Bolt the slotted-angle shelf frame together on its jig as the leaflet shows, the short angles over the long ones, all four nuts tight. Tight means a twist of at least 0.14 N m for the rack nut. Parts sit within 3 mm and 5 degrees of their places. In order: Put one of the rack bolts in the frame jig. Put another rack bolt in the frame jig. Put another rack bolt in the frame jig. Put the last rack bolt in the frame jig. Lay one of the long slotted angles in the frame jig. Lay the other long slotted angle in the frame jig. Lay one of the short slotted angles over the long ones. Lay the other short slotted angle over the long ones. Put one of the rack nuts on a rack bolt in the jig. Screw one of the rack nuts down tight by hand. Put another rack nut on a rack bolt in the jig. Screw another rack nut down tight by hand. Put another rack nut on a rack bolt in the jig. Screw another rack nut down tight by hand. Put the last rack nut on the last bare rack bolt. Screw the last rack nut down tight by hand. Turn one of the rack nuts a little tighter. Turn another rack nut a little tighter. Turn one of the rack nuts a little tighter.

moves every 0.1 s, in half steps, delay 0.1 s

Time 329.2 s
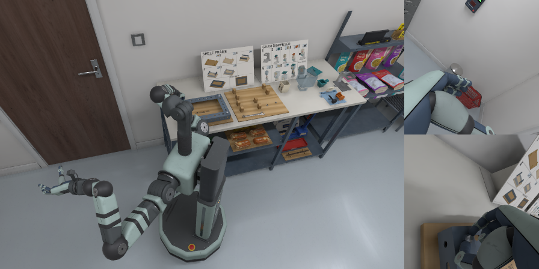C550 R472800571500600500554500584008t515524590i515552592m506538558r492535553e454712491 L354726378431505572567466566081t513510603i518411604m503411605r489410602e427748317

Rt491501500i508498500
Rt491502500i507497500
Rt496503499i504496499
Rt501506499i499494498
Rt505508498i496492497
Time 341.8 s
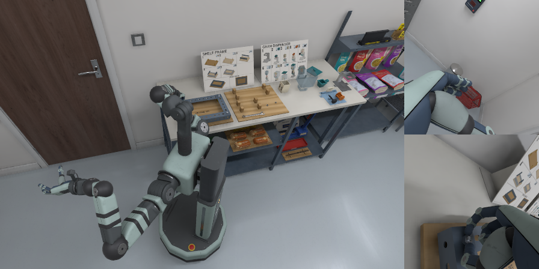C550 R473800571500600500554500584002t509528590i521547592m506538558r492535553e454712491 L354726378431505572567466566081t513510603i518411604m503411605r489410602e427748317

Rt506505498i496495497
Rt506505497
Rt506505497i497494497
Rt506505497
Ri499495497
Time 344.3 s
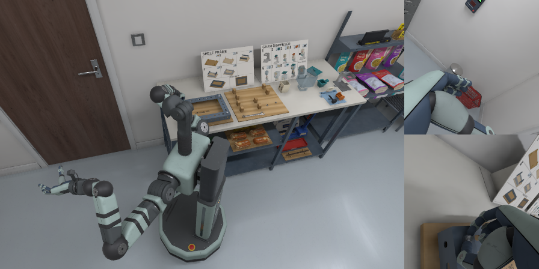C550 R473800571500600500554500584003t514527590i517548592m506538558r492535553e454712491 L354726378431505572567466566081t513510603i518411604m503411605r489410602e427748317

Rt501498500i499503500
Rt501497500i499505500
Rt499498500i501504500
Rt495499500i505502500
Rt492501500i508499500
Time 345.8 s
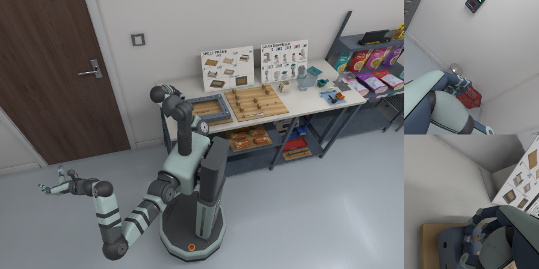C550 R473800571500600500554500584003t510527591i520547593m506538558r492535553e454712491 L354726378431505572567466566081t513510603i518411604m503411605r489410602e427748317

Rt505506496
Rt505506497i498494497
hold
Ri499494497
Rt501499499i499502499
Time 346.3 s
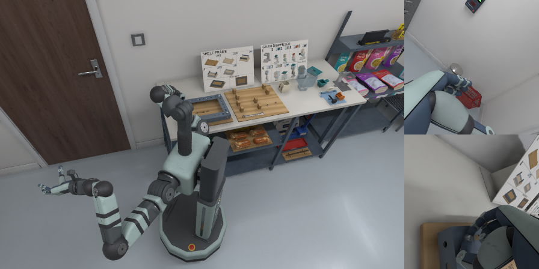C550 R473800571500600500554500584004t515527590i516548592m506538558r492535553e454712491 L354726378431505572567466566081t513510603i518411604m503411605r489410602e427748317

Rt501497499i499505499
Rt500497500
Rt496498500i503503500
Rt493500500i507500500
Rt491502500i509497500
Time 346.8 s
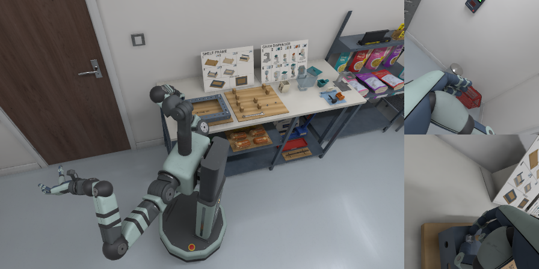C550 R472800571500600500554500584009t512524590i518553591m506538558r492535553e453712491 L354726378431505572567466566081t513510603i518411604m503411605r489410602e427748317

Ri506496500
Rt498504500i501494499
Rt503506499i497493498
Rt505508498i495492497
Rt505506499i496494498
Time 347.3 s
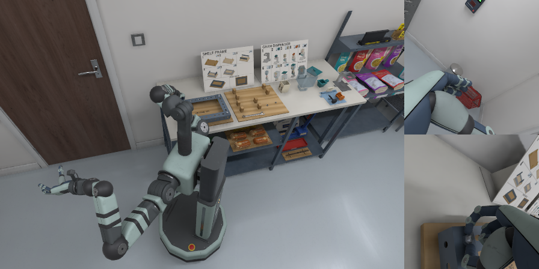C550 R473800571500600500554500584002t507528590i523546591m506538558r492535553e453712491 L354726378431505572567466566081t513510603i518411604m503411605r489410602e427748317

hold
Rt506505498
Ri497494497
Rt506505497i496495497
Rt506506497
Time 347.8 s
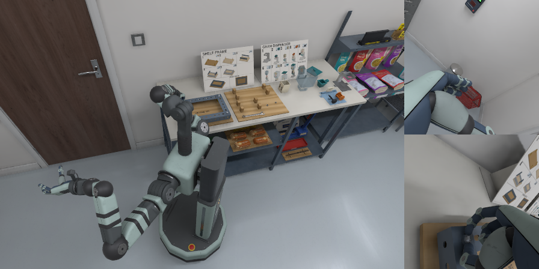C550 R473800571500600500554500584003t510527591i521547592m506538558r492535553e454712491 L354726378431505572567466566081t513510603i518411604m503411605r489410602e427748317

Rt506506497i497494497
hold
Rt504506497i499494497
Rt501499499i498501499
Rt501498499i498504499
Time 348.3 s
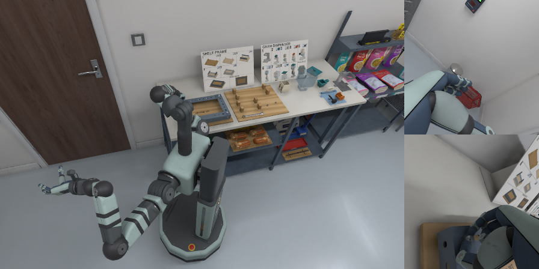C550 R473800571500600500554500584004t515527590i516548592m506538558r492535553e454712491 L354726378431505572567466566081t513510603i518411604m503411605r489410602e427748317

Rt501497499i500505499
Rt498498500i502503500
Rt494499500i505501500
Rt491501500i508498500
Rt492502500i508497500
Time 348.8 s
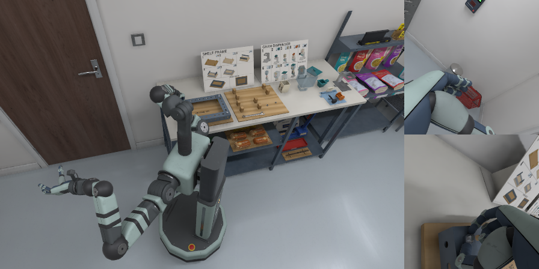C550 R472800571500600500554500584009t512524589i518552592m506538558r492535553e453712491 L354726378431505572567466566081t513510603i518411604m503411605r489410602e427748317

Rt496503500i504495499
Rt501505500i499493499
Rt504508499i495492498
Rt506506499i496493498
Ri496495498
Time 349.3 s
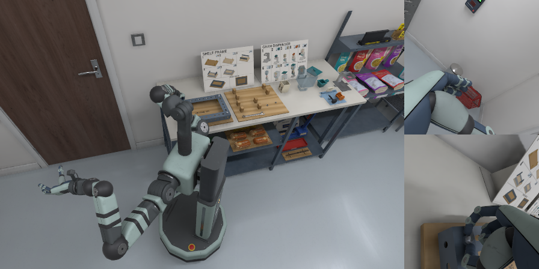C550 R472800571500600500554500584001t507528590i522546592m506538558r492535553e454712491 L354726378431505572567466566081t513510603i518411604m503411605r489410602e427748317

R503502500
Rt505505498
Rt506505497i497495496
Ri497495496
Rt506505497i496495496
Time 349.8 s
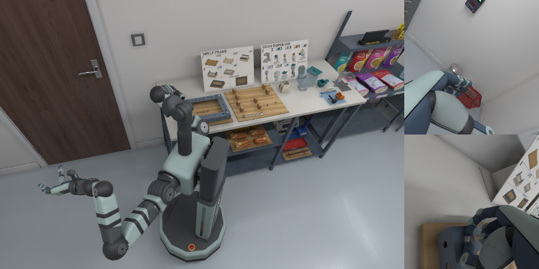C550 R473800571500600500554500584002t510527590i520547592m506538558r492535553e454712491 L354726378431505572567466566081t513510603i518411604m503411605r489410602e427748317

Rt506505497i497495497
hold
Rt503499500i499500500
Rt503498500i500503500
Rt502497500i499505500
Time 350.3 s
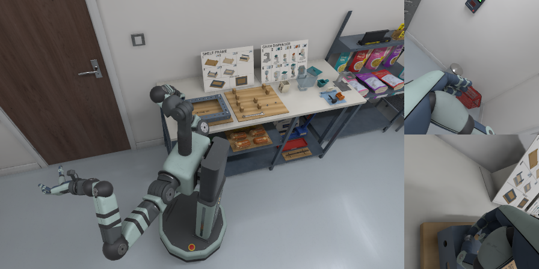C550 R473800571500600500554500584004t514526590i515548592m506538558r492535553e454712491 L354726378431505572567466566081t513510603i518411604m503411605r489410602e427748317

Rt500498500i501504500
Rt496499500i504502500
Rt492501500i507499500
Rt491502500i508497500
Rt494503500i505496500
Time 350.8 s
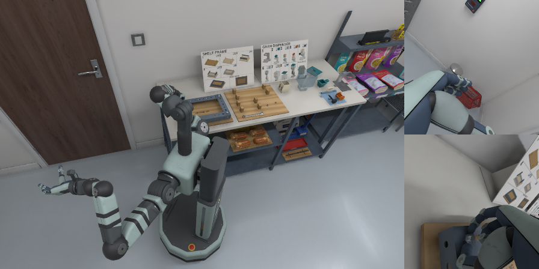C550 R473800571500600500554500584008t510524590i520552592m506538558r492535553e453712491 L354726378431505572567466566081t513510603i518411604m503411605r489410602e427748317

Rt499504499i501495499
Rt503507499i496493498
Rt505508498i495492497
Rt505505499
Ri497494497
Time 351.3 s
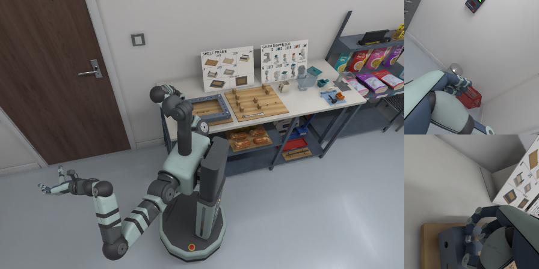C550 R472800571500600500554500584001t507529590i521547592m506538558r492535553e453712491 L354726378431505572567466566081t513510603i518411604m503411605r489410602e427748317

Rt506504498
Rt506505498
Rt507505498i497494497
Rt507505497
Rt507505497i496494496
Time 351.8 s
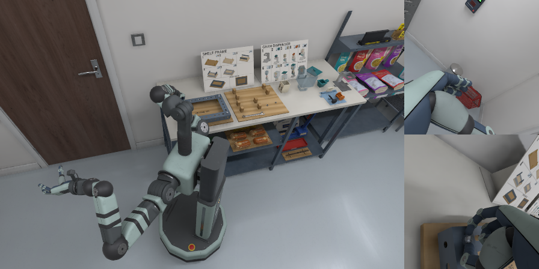C550 R473800571500600500554500584003t509527590i520548592m506538558r492535553e454712491 L354726378431505572567466566081t513510603i518411604m503411605r489410602e427748317

Rt507506497
Ri499494496
Rt504499500i500502500
Rt503498500i499505500
Rt502497500i500505500
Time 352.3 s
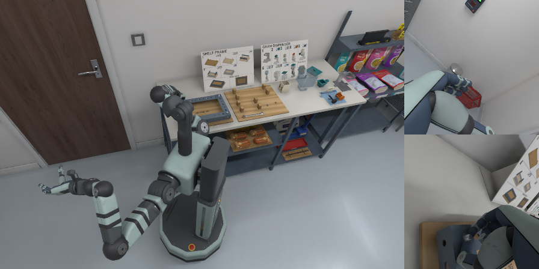C550 R473800571500600500554500584004t514526590i515549592m506538558r492535553e454712491 L354726378431505572567466566081t513510603i518411604m503411605r489410602e427748317

Rt498498500i502503500
Rt494500500i506500500
Rt491501500i508498500
Rt493502500i507497500
R503498500t497503499i503495499
